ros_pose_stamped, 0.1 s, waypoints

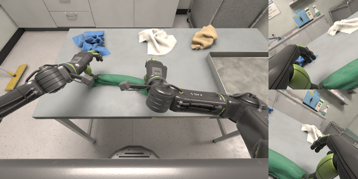R 439 -57 886, 44 8 -89, 89 -17 42, 65, tips 15 6 125, 24 86 126, 6 86 125, -10 40 66, -21 39 60. L 480 165 884, 37 -25 -89, -89 17 -42, 65, tips 15 -7 124, 24 -86 125, 6 -86 125, -10 -40 66, -21 -39 60. Base. Head 0 58. Camera 90 1 1326, 53 0 -85, 0 -100 0
right_pose: {position: {x: 0.4387, y: -0.0565, z: 0.8858}, orientation: {x: 0.739, y: 0.634, z: 0.198, w: 0.115}}
right_gripper: {position: 0.0649}
right_thumb: {thumb_x: 0.0147, thumb_y: 0.0062, thumb_z: 0.1246}
right_index: {index_x: 0.0236, index_y: 0.0860, index_z: 0.1256}
right_middle: {middle_x: 0.0063, middle_y: 0.0862, middle_z: 0.1254}
right_ring: {ring_x: -0.0098, ring_y: 0.0405, ring_z: 0.0659}
right_little: {little_x: -0.0211, little_y: 0.0392, little_z: 0.0597}
left_pose: {position: {x: 0.4804, y: 0.1654, z: 0.8843}, orientation: {x: -0.606, y: 0.761, z: -0.219, w: 0.069}}
left_gripper: {position: 0.0646}
left_thumb: {thumb_x: 0.0150, thumb_y: -0.0065, thumb_z: 0.1242}
left_index: {index_x: 0.0241, index_y: -0.0864, index_z: 0.1251}
left_middle: {middle_x: 0.0061, middle_y: -0.0859, middle_z: 0.1254}
left_ring: {ring_x: -0.0099, ring_y: -0.0404, ring_z: 0.0662}
left_little: {little_x: -0.0211, little_y: -0.0393, little_z: 0.0599}
base: {forward: 0.0000, left: 0.0000, turn_left: 0.000}
head: {pan: -0.002, tilt: 1.013}

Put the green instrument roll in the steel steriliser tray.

right_pose: {position: {x: 0.4525, y: -0.0581, z: 0.8909}, orientation: {x: 0.761, y: 0.637, z: 0.121, w: 0.015}}
right_gripper: {position: 0.0644}
right_thumb: {thumb_x: 0.0146, thumb_y: 0.0061, thumb_z: 0.1244}
right_index: {index_x: 0.0236, index_y: 0.0858, index_z: 0.1256}
right_middle: {middle_x: 0.0063, middle_y: 0.0859, middle_z: 0.1254}
right_little: {little_x: -0.0212, little_y: 0.0391, little_z: 0.0593}
left_pose: {position: {x: 0.4937, y: 0.1610, z: 0.8895}, orientation: {x: -0.628, y: 0.769, z: -0.122, w: -0.013}}
left_gripper: {position: 0.0642}
left_thumb: {thumb_x: 0.0149, thumb_y: -0.0066, thumb_z: 0.1240}
left_index: {index_x: 0.0240, index_y: -0.0865, index_z: 0.1251}
left_middle: {middle_x: 0.0060, middle_y: -0.0860, middle_z: 0.1254}
left_little: {little_x: -0.0217, little_y: -0.0391, little_z: 0.0593}
base: {forward: 0.0000, left: -0.0008, turn_left: 0.000}
head: {pan: -0.005, tilt: 1.004}
